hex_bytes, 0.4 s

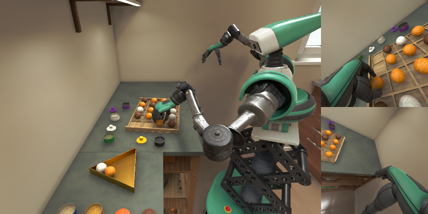R 343 293 1175, 0 100 0, -84 0 54, 96, tips 15 -12 123, 21 106 124, 4 106 125, -13 107 122, -28 104 102. L -8 497 772, -15 99 -1, 99 15 9, 21, tips 15 -22 125, 15 -72 125, 6 -43 71, -10 -40 63, -22 -39 57. Camera 544, 0 47 88, 100 1 0

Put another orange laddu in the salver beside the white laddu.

80080080080080080000080080080080080080080080080080080080080080080064665D6188467FA802F1A8007EF7FC8008008008007FF7F48017F47F680A7F27F5
